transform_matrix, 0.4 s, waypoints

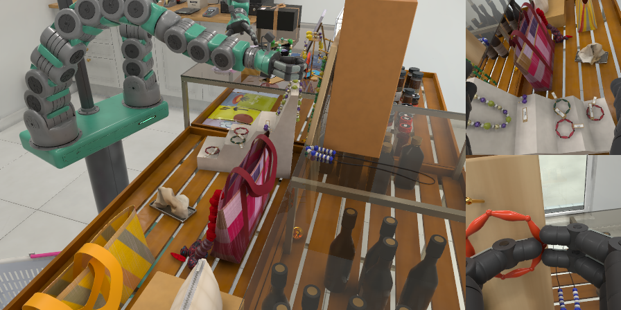R 889 105 512, 97 22 -6, 21 -98 -4, 0, tips 0 -10 129, 12 5 130, -12 5 130. L 499 312 467, 47 -76 -45, -88 -33 -35, 126, tips 0 75 145, 12 -74 147, -12 -74 147. Camera 1310 -810 850, -50 69 -53, 80 59 0
right matrix: 0.070 0.215 0.974 0.889 -0.030 -0.976 0.217 0.105 0.997 -0.045 -0.062 0.512; gripper: 0.000; thumb: 0.000 -0.010 0.129; index: 0.012 0.005 0.130; middle: -0.012 0.005 0.130
left matrix: -0.113 -0.878 0.466 0.499 -0.559 -0.331 -0.760 0.312 0.821 -0.347 -0.453 0.467; gripper: 0.126; thumb: 0.000 0.075 0.145; index: 0.012 -0.074 0.147; middle: -0.012 -0.074 0.147

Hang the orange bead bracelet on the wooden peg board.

right matrix: 0.029 0.175 0.984 0.890 0.173 -0.971 0.167 0.127 0.985 0.165 -0.058 0.544; thumb: 0.000 -0.003 0.125; index: 0.012 -0.002 0.126; middle: -0.012 0.000 0.127
left matrix: -0.114 -0.877 0.466 0.499 -0.559 -0.331 -0.760 0.312 0.821 -0.347 -0.453 0.467
